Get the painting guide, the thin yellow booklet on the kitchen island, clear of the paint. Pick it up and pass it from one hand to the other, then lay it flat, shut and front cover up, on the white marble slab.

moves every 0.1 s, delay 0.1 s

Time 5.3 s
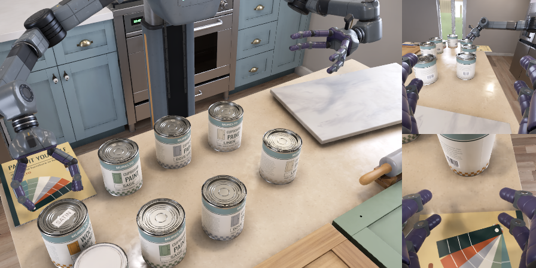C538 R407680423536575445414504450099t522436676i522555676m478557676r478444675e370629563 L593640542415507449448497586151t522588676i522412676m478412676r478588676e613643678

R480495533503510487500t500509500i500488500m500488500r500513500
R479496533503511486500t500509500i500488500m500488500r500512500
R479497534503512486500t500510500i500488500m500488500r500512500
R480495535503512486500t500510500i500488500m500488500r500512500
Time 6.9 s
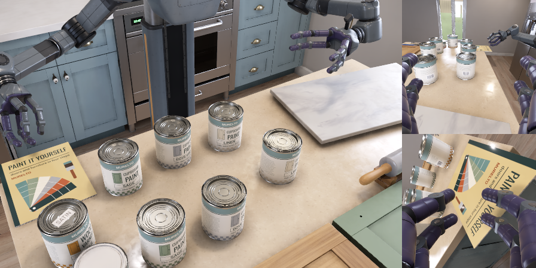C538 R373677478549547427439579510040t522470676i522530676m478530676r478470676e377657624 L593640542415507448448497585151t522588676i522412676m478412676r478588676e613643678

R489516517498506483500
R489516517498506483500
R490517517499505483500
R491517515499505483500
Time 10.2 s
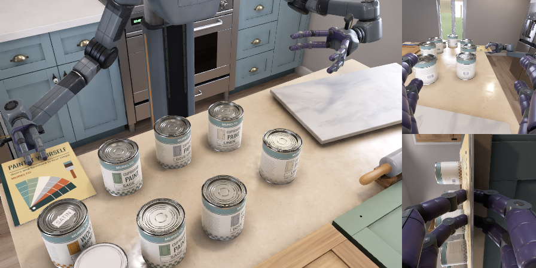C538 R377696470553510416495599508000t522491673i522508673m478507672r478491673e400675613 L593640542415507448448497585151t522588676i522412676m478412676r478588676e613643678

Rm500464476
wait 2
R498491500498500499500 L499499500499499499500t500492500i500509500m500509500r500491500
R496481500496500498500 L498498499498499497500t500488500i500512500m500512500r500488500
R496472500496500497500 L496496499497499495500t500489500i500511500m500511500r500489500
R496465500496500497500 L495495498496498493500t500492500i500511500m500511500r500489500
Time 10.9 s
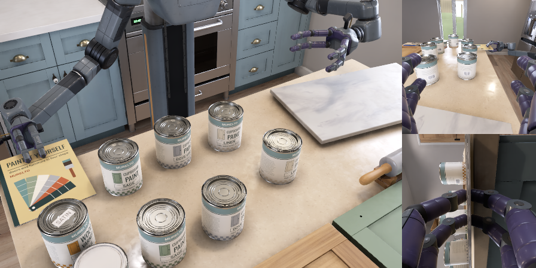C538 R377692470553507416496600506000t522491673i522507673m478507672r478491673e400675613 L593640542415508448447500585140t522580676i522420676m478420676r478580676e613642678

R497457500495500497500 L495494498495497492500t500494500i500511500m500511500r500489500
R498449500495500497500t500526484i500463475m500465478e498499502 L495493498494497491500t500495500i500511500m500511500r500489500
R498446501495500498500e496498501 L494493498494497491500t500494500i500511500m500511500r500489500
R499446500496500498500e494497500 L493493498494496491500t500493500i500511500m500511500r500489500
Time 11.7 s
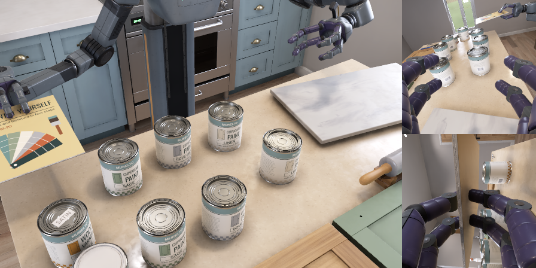C538 R376650470554494416504600495000t522491673i522507672m478507672r478491673e395673614 L588635539424520438444527578095t522561676i522447676m478447676r478553676e615638684

R543473498501493498500 L494494498494497491500t500491500i500512500m500512500r500488500
R549483498503493499500 L494494498494497491500t500491500i500512500m500512500r500488500
R552490497503492500500 L494493497494497491500t500489500i500511500m500511500r500489500
R553492497503492500500 L493493497494496491500t500488500i500505500m500505500r500495500
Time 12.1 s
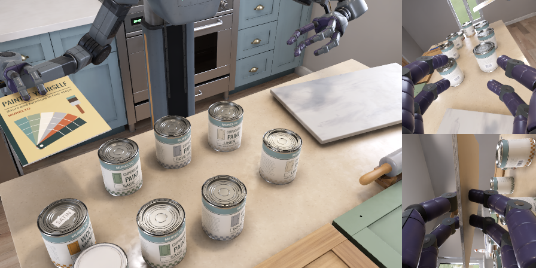C538 R394637469561495421506600498000t522491673i522507672m478507672r478491673e393671615 L585632538430525433445542573070t522550676i522461676m478461676r478539676e615636687

R553493498503492500500 L493494498495496491500t500488500i500504500m500504500r500496500
R553493500504492499500 L493494498495497491500t500497500
R552494502504492500500m500466479 L493494498494497492500t500492498i500515496m500515496r500485496e503490506
R553494504503493500500 L494494498494497492500t500496500i500501500m500501500r500499500e503490507
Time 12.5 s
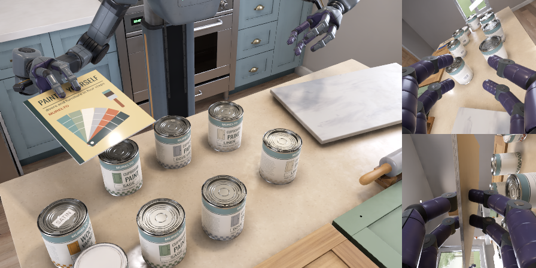C538 R418634469570499429506600505000t522491673i522507672m478507672r478491673e391670614 L582630536437529428449555566050t522537676i522467676m478467676r478533676e616633690

R552494506503493500500 L494494498494497491500t500492499i500509498m500509498r500491498
R552493508503493500500 L493494497494496491500t500498501i500494502m500494502r500506502
R552494509503493500500 L493494497494496491500i500495501m500495501r500505501
R552494510503493499500 L493494498494497491500
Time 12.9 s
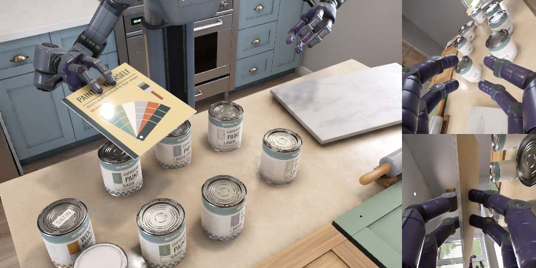C538 R442632471577504437504599511000t522491673i522507672m478507672r478491673e388669612 L580627535445530422454567558036t522530676i522475675m478475675r478525675e617629692

R551494511503494500500 L494494498494497491500
R551494513503494500500 L493494497494496491500
R551494514503494500500 L493494498494496491500
R551494515503494500500 L493493498494497491500
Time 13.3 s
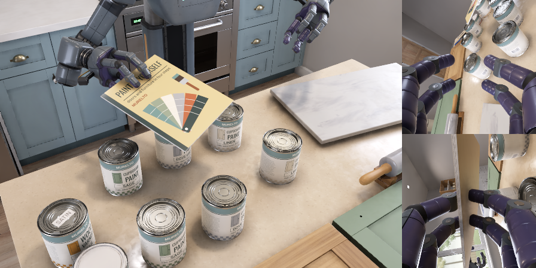C538 R465630477583507445503599516000t522491673i522507672m478507672r478491673e386667608 L577625533453530417462578550043t522531676i522469676m478469676r478531676e618627694

R551494515502494500500 L493494497494497491500
R550495515502495499500e499497482 L493494497494497491500
R550495516503495499500e499496479 L494496498495497492500
R550494517503495500500e497494475 L495496499496497494500
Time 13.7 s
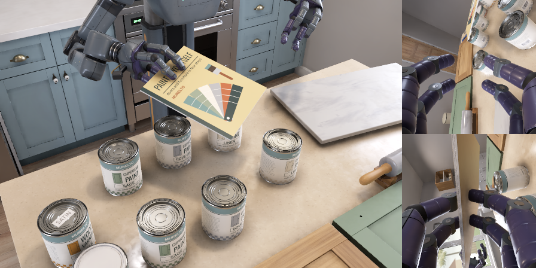C538 R488627484587509452501598521000t522491673i522507672m478507672r478491673e383664600 L574622532461529412471586541043t522531676i522469676m478469676r478531676e618626694

R550494518502495500500 L496496499497498496500
R550495518502495500500t500527483i500463476m500467480r500539473 L497497499497499497500
R550495518503495500500
R549494518503495500500
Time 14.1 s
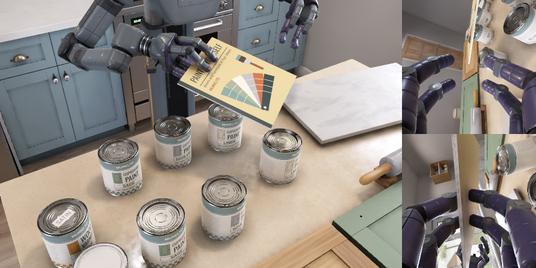C538 R511625492591511459499597525000t522491673i522507672m478507672r478491673e382661588 L573620531466527410477590536043t522531676i522469676m478469676r478531676e617629693

R547494517502495500500
R544495516502495500500e517500469
R535496513502496499500e518503477
R524497509e514503485
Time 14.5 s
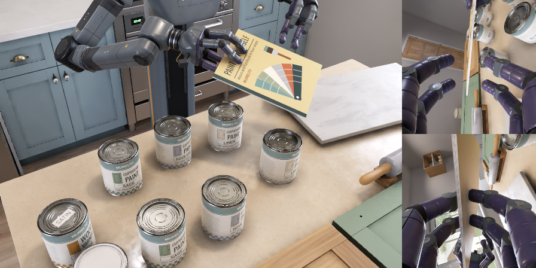C538 R532623501593513467497596529000t522491673i522507672m478507672r478491673e387658572 L573620531466527410477591536043t522531676i522469676m478469676r478531676e617629693

R511498504500499500500 L499499500500500499500
R502498501 L499499500
hold
hold
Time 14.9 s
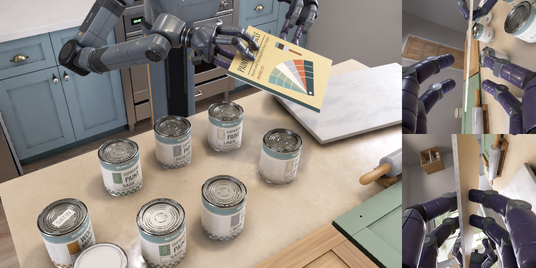C538 R538623503594513469496595530000t522491673i522507672m478507672r478491673e390659568 L573620531467527410478591536043t522531676i522469676m478469676r478531676e617629693

L498502494t500496500i500504500m500504500r500496500
L495504487499500500500t500493498i500509498m500509498r500491498
R500500500500500499500 L492506480499500499500t500496500i500503500m500503500r500497500
L491506477499500498500t500495500i500504500m500504500r500496500
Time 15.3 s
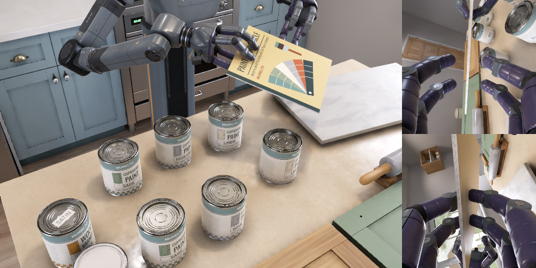C538 R538623503594513469496595529000t522491673i522507672m478507672r478491673e390659568 L572621528466527410478591535037t522528676i522472676m478472676r478528676e616633689

L490506476499501498500i500503501m500503501r500497501
L491506477498501499500t500495500
L492505481t500495500i500505500m500505500r500495500
L494504486499500499500i500505500m500505500r500495500
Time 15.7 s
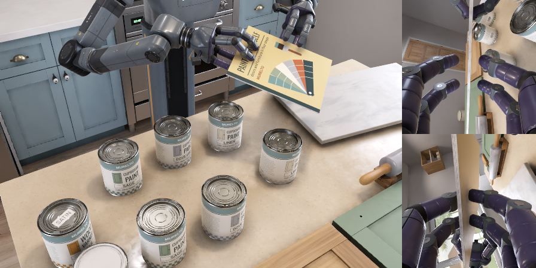C538 R538623503594513469497595530000t522491673i522507672m478507672r478491673e390659568 L568624517466526410480592534027t522522676i522476676m478476676r478524676e614642677

L496502493t500493497i500511496m500511496r500489496
Lt500499500i500502500m500502500r500498500
Lt500494498i500509497m500509497r500491497
Rm500468481r500540472 Lt500501502i500499502m500499502r500501502
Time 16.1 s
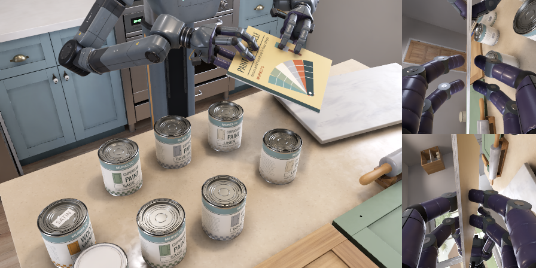C538 R538623503594513469497595530000t522491673i522507672m478507672r478491673e390659568 L566625513466526410481592533012t522516674i522485674m478485674r478515674e612645672

Lt500497499i500505499m500505499r500495499
R500499500 Lt500487494i500519491m500519491r500481491
Lt500497499i500504499m500504499r500496499
L500500500t500491497i500513495m500513495r500487495
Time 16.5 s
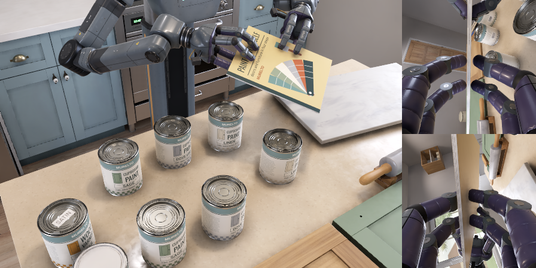C538 R538623503594513469497595530000t522491673i522507672m478507672r478491673e390659568 L566625513466526409481592533002t522511673i522490673m478490673r478510673e612645672

Lt500490496i500517492m500516492r500482492
Lt500486494i500522489m500521489r500477489
Lt500478487i500534478m500534478r500465478
Lt500476485i500538474m500537475r500462474
L499500499t500476485
Lm500537475
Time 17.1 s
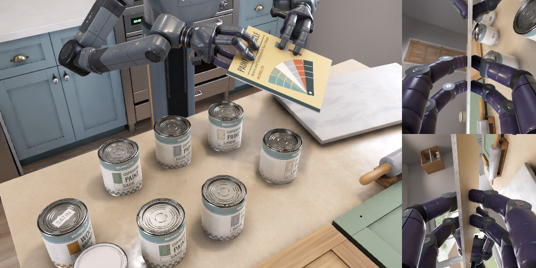C538 R538623503594513469497595530000t522491673i522507672m478507672r478491673e390659568 L566625513466526409481592533000t522508672i522492673m478492672r478508673e612645672

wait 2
R500500501500500500500t500515492i500480490m500483492r500522488
Rt500501500i500499500m500499500r500501500
Rt500499500i500501500m500501500r500499500
Rt500499500i500502500m500502500r500499500
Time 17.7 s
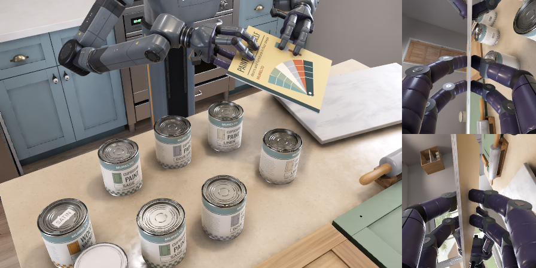C538 R538623503594513469497595530000t522489674i522508673m478508672r478489674e390659568 L566625513466526409481592533000t522508672i522492672m478492672r478508673e612645672

Rr500500499
Rt500500499
R496499501t500491500i500510501m500509501r500491500 L500499500
R489498504t500478501i500523502m500523503r500478501
R480497508t500472502i500535502m500531503r500471502
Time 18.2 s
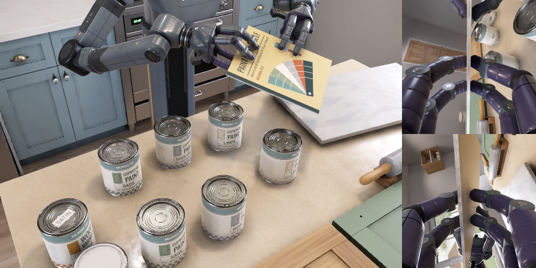C538 R537623503594513469497595530006t522486673i522512673m478511672r478487673e390659568 L566625513466526410481592533000t522508672i522492672m478492672r478508673e612645672

R472496510t500477502i500527502m500526502r500475502
R468495510i500515501
R467496508
R465497504 L504501503500498500500
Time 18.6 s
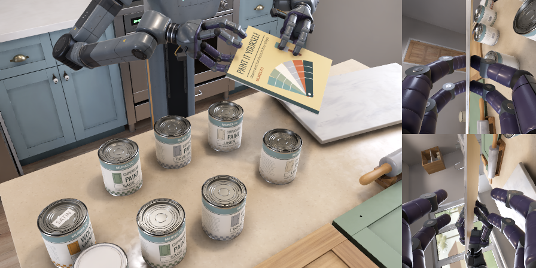C538 R526621507594513469497595530067t522457676i522544676m478542675r478458676e382657578 L566625513466526410481592533000t522508672i522492672m478492672r478508672e612645672

R463498499t500499500 L512504508500496499500
R462498496 L522508515501494497500
R462498494 L531512522502491496500
R467498494 L537515526502489495500
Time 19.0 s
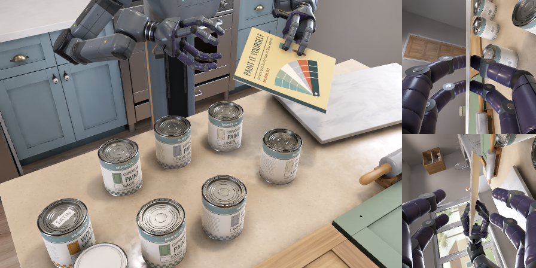C538 R510620507594513469497595530069t522456676i522544676m478544675r478456676e379659592 L571627516472528408482592533000t522508672i522492672m478492672r478508672e612644677

R475499496 L540516527502489495500
R485499497 L541516527502489495500
R494500498 L541517527502488495500
L539517526501488495500
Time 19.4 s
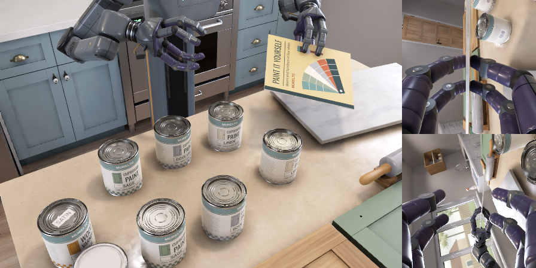C538 R499619505594513469497595530070t522456676i522545676m478544675r478456676e379661599 L589634529489533406483593534000t522508672i522492672m478492672r478508672e612639694

R500500500 L538517525501489495500e494485531
L537517524502490495500
L536517523502491496500
L536518523501491496500e482509522
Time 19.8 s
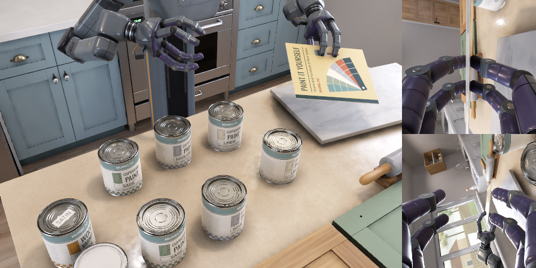C538 R498619505594513469497595530070t522456676i522545676m478544675r478456676e379661599 L606642540507535407485593534000t522508672i522492672m478492672r478508672e609632708

L538519525501491496500e478515522
L541521527502491496500
L541522527502492496500
L541523526501492497500
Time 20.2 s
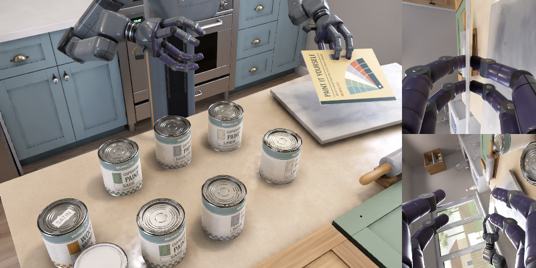C538 R498620505594513469497595530070t522456676i522545676m478544675r478456676e379661599 L623650551520537409486593535000t522508672i522492672m478492672r478508672e602634718

L541524526501493497500
L538523525501494497500
L530520520501495498500
L522518514500496499500
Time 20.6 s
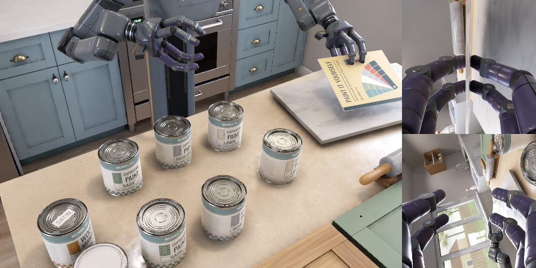C538 R498619505594513469497595530070t522456676i522545676m478544675r478456676e379661599 L640660563530538412486593535000t522508672i522492672m478492672r478508672e594637725

L512517508500498499500
L504518504502499500500
L501517503504499501500
L499515503506499502500
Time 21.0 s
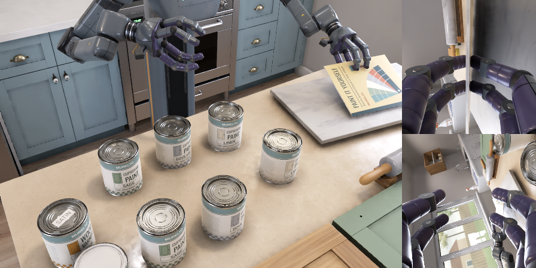C538 R498619505594513469497595530070t522456676i522545676m478544675r478456676e379661599 L646668567533539414486592537000t522508672i522492672m478492672r478508672e591639726

L498514503508500503500
L499511503508500503500e516478498
L499506502505500502500
hold
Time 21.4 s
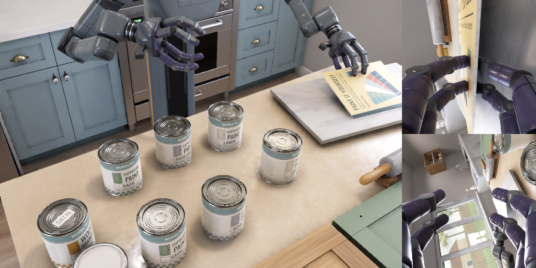C538 R498619505594513469497595530070t522456676i522545676m478544675r478456676e379661600 L646674568532548418483588545000t522509673i522492672m478493672r478509673e595634726

L500500500i500536477
hold
Lt500481490i500528484m500528484r500469482
L500500499502500501500t500493497i500510496m500510496r500489495
L500500498503500501500t500501500i500499500m500499500r500501500
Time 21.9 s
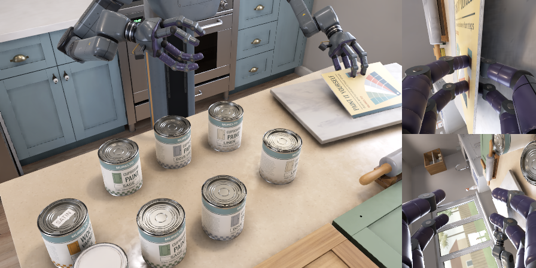C538 R498619505594513469497595530070t522456676i522545676m478544675r478456676e379660600 L646675569532549419482587546000t522509673i522492672m478493672r478509673e596633726

L501499497504500501500t500502500i500498500m500498500r500501500
L501500498505500502500t500499499i500501500m500501500r500498499
L501499498504500502500t500499499i500499500m500499500r500499499
L501499498504500502500t500502499i500497500m500497500r500502499
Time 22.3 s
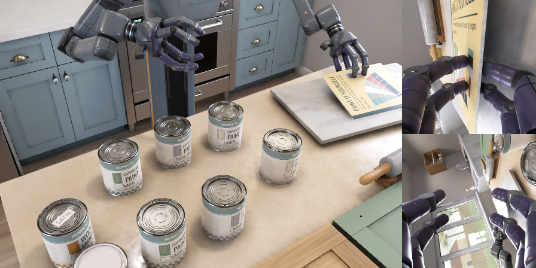C538 R498619505594513469497595530070t522456676i522545676m478544675r478456676e379660600 L646675568531554422480584551002t522512674i522491672m478491672r478512674e600628724

L501499497505500502500t500515501i500482502m500482502r500516500
L501499497505500502500t500510502i500489503m500488503r500510501
L501500497505500502500t500516502i500485503m500485503r500518502
L500500497505500502500t500507501i500493502m500493502r500512501
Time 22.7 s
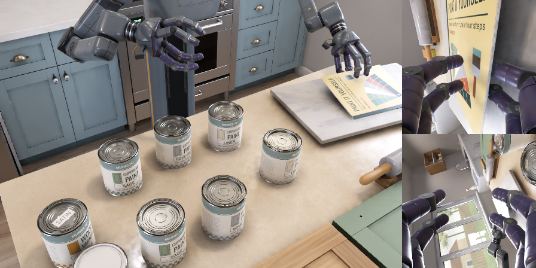C538 R498619505594513469497595530070t522456676i522545676m478544675r478456676e379660600 L647675567529560426478580556025t522523675i522479674m478479674r478523675e606622721

L500500498505500502500t500514500i500487501m500488501r500514500
L501500498505500501500t500508500i500494500m500494500r500503500
L501500497505500502500t500512499i500490500m500490500r500505500
L501500497506500502500t500508500m500493500
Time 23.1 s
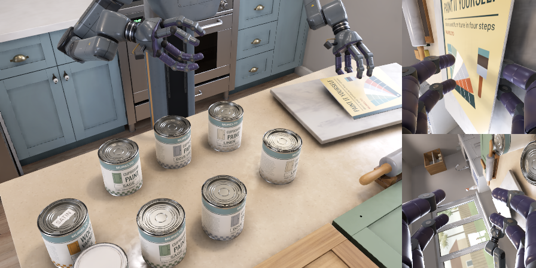C538 R498619505594513469497595530070t522456676i522545676m478544675r478456676e379660600 L647676566528566430476575562050t522537676i522468676m478468676r478536675e611614717

L501500498506500502500t500509499i500492500m500492500r500506500
L501500498505500502500t500508500i500493500m500492500r500506500
L500501498505500502500
L500501498506500502500t500502500e510468483
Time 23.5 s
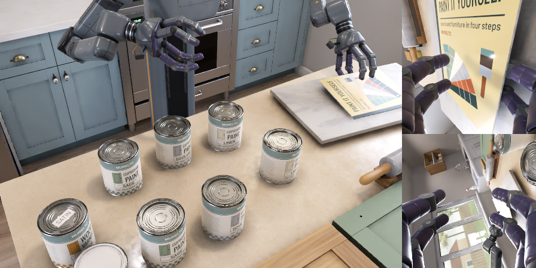C538 R498619505594513469497595530070t522456676i522545676m478544675r478456676e379660600 L647676565525572436474569567069t522548675i522460676m478460676r478541675e616602711

L501502499506500503500i500498500m500499500
L501502499506501503500t500499500
L501502499506500502500t500499501
L500502500506500502500t500498501
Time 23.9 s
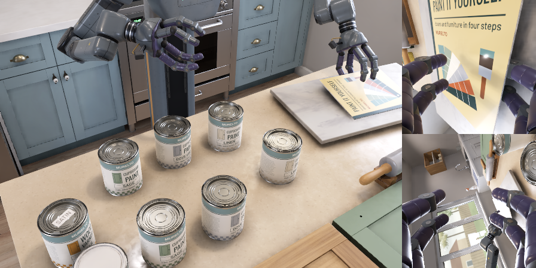C538 R498620505594513469497595530070t522456676i522545676m478544675r478456676e379661600 L648677565522578442471562573072t522548675i522457676m478457676r478543675e619590704

L498501505504500501500e500491497
L496500510t500499501e497510512
L495500513e494527522
L496500513e493540524
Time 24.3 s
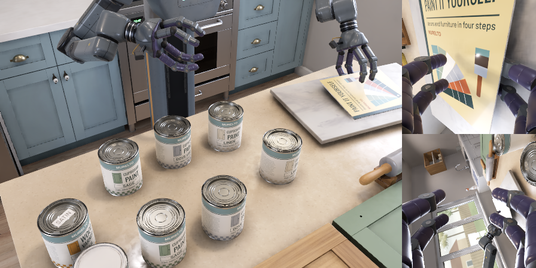C538 R498620504594513469497595530070t522456676i522545676m478544675r478456676e379660600 L647678567521582447470557576070t522545676i522457676m478457676r478543675e619587703

L495499512t500499500e488556525
L495498512e483559523
L494495515t500505499i500494500m500494500r500507500e479555521
L493486517r500506500e478544518
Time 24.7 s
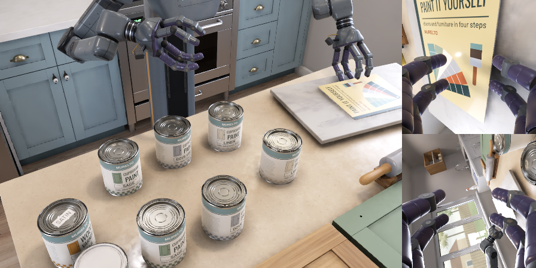C538 R498619505594513469496595530070t522456676i522545676m478544675r478456676e379660599 L645678572521582447470557576069t522544676i522456676m478457676r478544676e613610714

L494476519499500499500t500504500e478532518
L494465519498500499500
L494460518
L494460517499499499500
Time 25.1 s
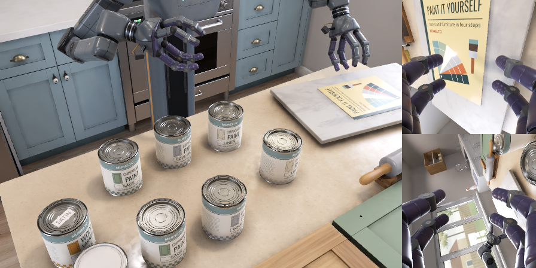C538 R498619505594513469497595530070t522456676i522545676m478544675r478456676e379661599 L641667580521580445471559575079t522549676i522451676m478451676r478549676e603627722

L495467514498500499500
L496476510
L498485505
L499494502
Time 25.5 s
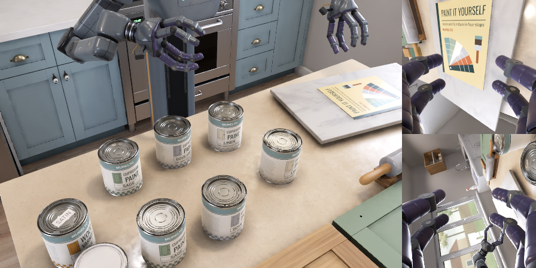C538 R498619505594513469497595530070t522456676i522545676m478544675r478456676e379661599 L639653586522579443472562573079t522549676i522451676m478451676r478550676e597633724

L500499500
hold
hold
hold
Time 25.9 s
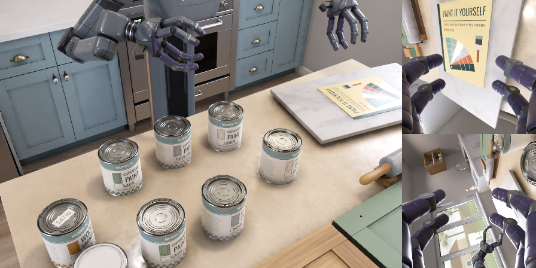C538 R498619505594513469497595530070t522456676i522545676m478544675r478456676e379661599 L639651587522579443472561574079t522549676i522451676m478451676r478550676e597633724

hold
hold
hold
hold
